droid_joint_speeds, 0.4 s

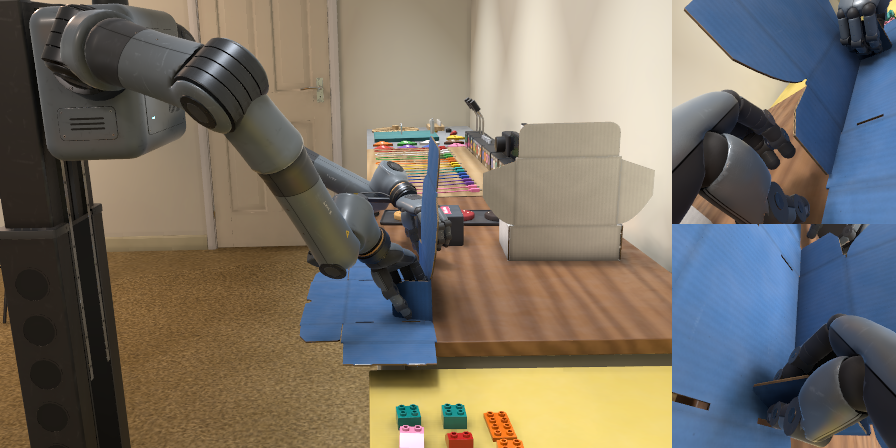R joints 69 51 -115 93 -21 -15 79, 549 -81 800, 38 -12 -92, 36 93 2, 0, tips 15 36 123, 24 50 122, 6 51 123, -13 52 119. L joints 24 46 -43 56 -38 47 73, 602 225 822, 24 -40 -89, -45 76 -46, 36, tips 16 -21 124, 26 -73 125, 6 -73 125, -15 -73 121. Torso joints 708. Base. Camera 512 -1220 1247, -7 97 -25, 100 6 -4

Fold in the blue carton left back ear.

[0.00, 0.00, 0.00, 0.00, 0.00, 0.00, 0.00, 1.00, 0.000, 0.000, 0.000, 0.000, 0.000, 0.000, 0.000, 0.000, 0.000, 0.000, 0.000, 0.000, -0.37, 0.17, 0.09, 0.60, -0.06, -0.35, 0.08, 0.63, 0.000, 0.000, 0.000, 0.000, 0.000, 0.000, 0.000, 0.000, 0.000, 0.000, 0.000, 0.000, 0.000, 0.000, 0.000, 0.000]
